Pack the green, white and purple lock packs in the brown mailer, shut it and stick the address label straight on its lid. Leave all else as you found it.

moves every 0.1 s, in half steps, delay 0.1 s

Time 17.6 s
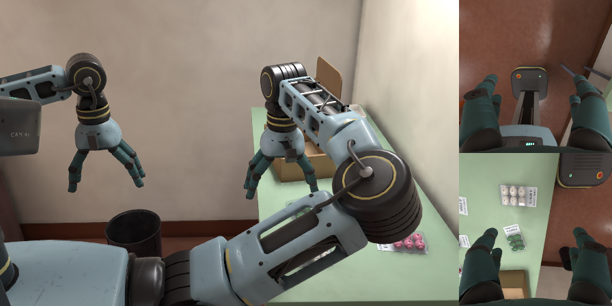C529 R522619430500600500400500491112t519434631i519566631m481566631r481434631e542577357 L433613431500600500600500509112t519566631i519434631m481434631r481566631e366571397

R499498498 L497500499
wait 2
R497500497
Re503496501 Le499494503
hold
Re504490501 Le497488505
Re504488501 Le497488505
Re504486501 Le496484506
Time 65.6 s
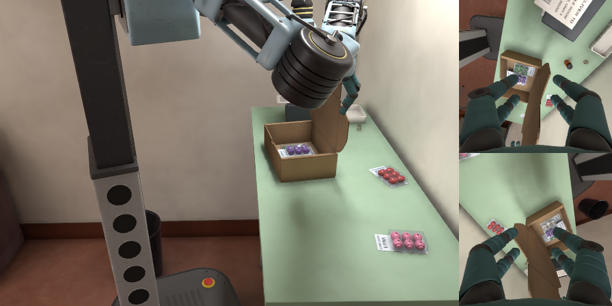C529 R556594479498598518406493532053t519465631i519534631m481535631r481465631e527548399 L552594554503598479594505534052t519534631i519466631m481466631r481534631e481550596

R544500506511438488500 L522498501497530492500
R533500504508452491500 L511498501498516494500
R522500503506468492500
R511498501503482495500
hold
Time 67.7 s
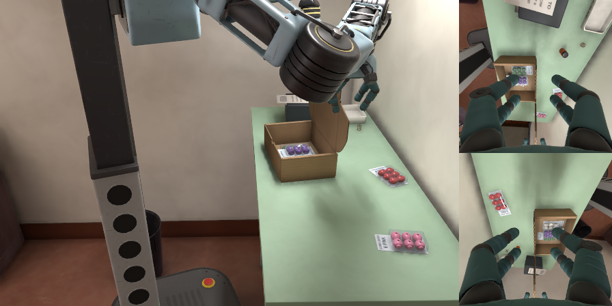C529 R566595481497597524401500487047t519469631i519532631m481532631r481468631e530547401 L557595554503597476599500513046t519531631i519468631m481468631r481532631e484549595

R497542509t500505500i500495500m500495500r500505500 L498542488t500494500i500505500m500505500r500495500
R497544511t500505500i500495500m500495500r500505500 L498544488t500494500i500505500m500505500r500495500
R497538509t500505500i500495500m500495500r500505500 L499538492t500494500i500505500m500505500r500494500
R496528508t500505500i500495500m500495500r500505500 L498530494t500494500i500506500m500505500r500494500
R497518505501500497500t500505500i500495500m500495500r500505500 L499518496t500494500i500505500m500505500r500494500
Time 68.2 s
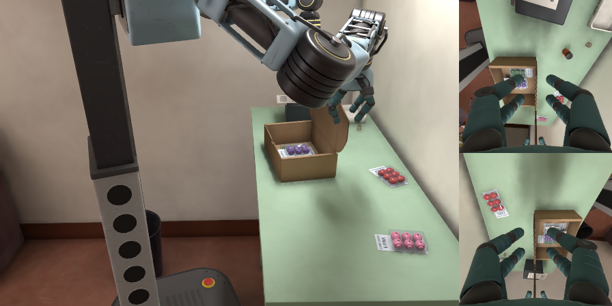C529 R566603483497597524401500487033t519476631i519525631m481525631r481475631e529550403 L557603552503597476599500513032t519523631i519475631m481475631r481525631e483551592

Rt500505500i500495500m500495500r500505500 L497508497t500494500i500505500m500505500r500494500
Rt500505500i500495500m500495500r500505500 Lt500494500i500505500m500505500r500494500
Rt500505500i500495500m500495500r500505500 Lt500494500i500505500m500505500r500494500
Rt500505500i500495500m500495500r500505500 Lt500494500i500505500m500505500r500494500
Rt500505500i500495500m500495500r500505500 Lt500494500i500505500m500504500r500494500
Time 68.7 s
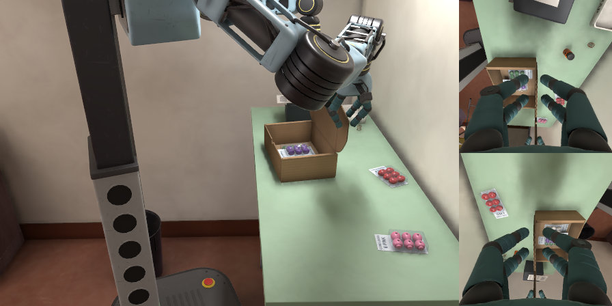C529 R566606484498597524401501487018t519484631i519518631m481518631r481482631e529551404 L557606552503597476599500513015t519514631i519482631m481482631r481516631e483552592

Rt500505500i500495500m500495500r500505500 Lt500494500i500505500m500504500r500494500
Rt500505500i500495500m500495500r500505500 Lt500494500i500505500m500504500r500494500
Rt500505500i500495500m500495500r500505500 Li500505500m500504501r500494500
Rt500505500i500495500m500495500r500505500 Li500505500m500504501r500495500
Rt500505500i500495500m500495500r500505500 Lt500499499i500501499m500505500
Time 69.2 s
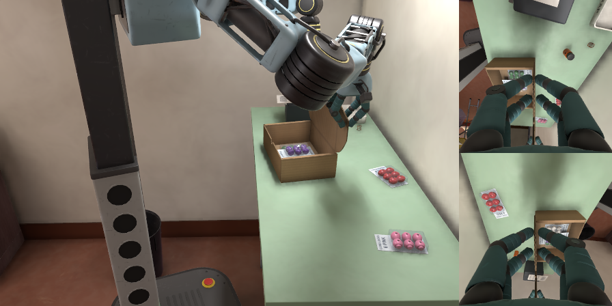C529 R566606484498597524401501487004t519491631i519511631m481511631r481489631e529551404 L557606552503597476599500513001t519506632i519489632m481488631r481508631e483552592

Rt500501500i500497500m500495500r500505500 L498500501i500500499m500506499
Rt500502499i500498499m500498499r500501500 Lt500494497i500508497m500506497r500494497
Rt500506497i500492496m500493496r500506497 Lt500490496i500514495m500511495r500488494
Rt500510495i500486493m500487493r500512493 Lt500487494i500519491m500516491r500483490
Rt500512494i500483492m500484492r500515492 Li500518492m500516492
R496498499500504500500 L496498499499496498500r500484491
R494498500500510500500 L494498500499490498500
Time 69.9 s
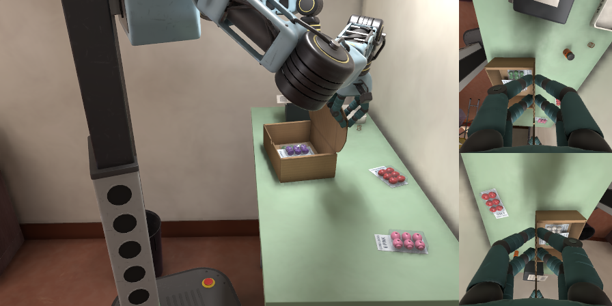C529 R566606484498597524401501487000t519494631i519508631m481508631r481494630e529551404 L557606552503597476599500513000t519504631i519490631m481491631r481505631e483552592

R489498499500522500500 L491498497500478500500
R485500501500532500500 L486498496500466500500
R482500502500544500500 L482500496500456500500
R478500503500552500500 L479500494499448498500
R474498504502558499500 L478500491499442498500
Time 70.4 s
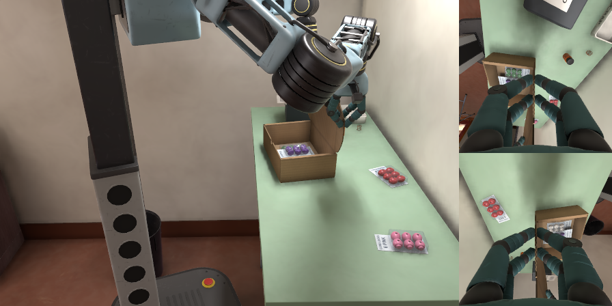C529 R564606484502597524400501504000t519494631i519508631m481508631r481494630e527551402 L556606551508597477595499530000t519504631i519491631m481491631r481505631e480553593

R475498506501560497500 L477500489499440496500
R475500508501562497500 L478500484497438497500
R476500510503562497500 L478500484497438497500
R477500512503562495500 L479500482496438495500
R475500513504560494500 L479502482498440494500
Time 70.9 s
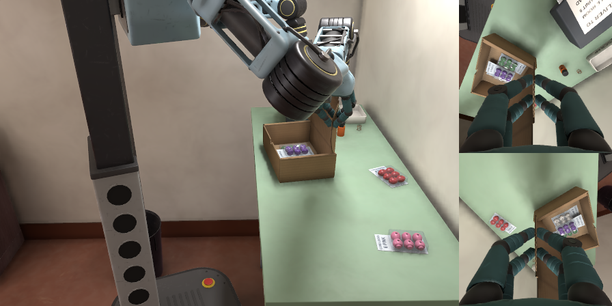C529 R560606484513597522411502546000t519494631i519507631m481508631r481494630e524554401 L551606549519597483574498567000t519504631i519491631m481491631r481505631e474557594

R473502515504560492500 L478502480497440492500
R473504515506560492500 L478504478497440491500
R472504516507560489500 L478504478496440487500
R472504516508560487500 L477506476495442485500
R472506518510558486500 L477508476494442483500
